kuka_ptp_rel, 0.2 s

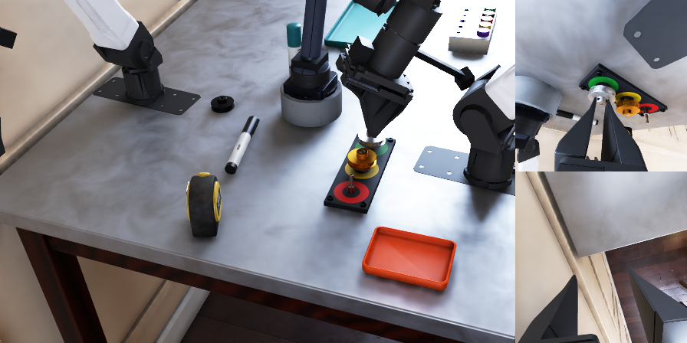R joints 1 28 71 84 92 0, 399 -300 969, -5 -3 -100, -2 100 -3, 75. L joints 96 -42 151 47 108 35, 69 134 893, 26 -43 -87, 85 53 -1, 15. Camera 814 394 1423, -67 -42 -61, -48 88 -8

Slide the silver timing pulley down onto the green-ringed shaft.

L: PTP_REL {A1 -0.68, A2 -0.31, A3 0.11, A4 -0.12, A5 -0.74, A6 -0.54}
L: GRIP(12.7)
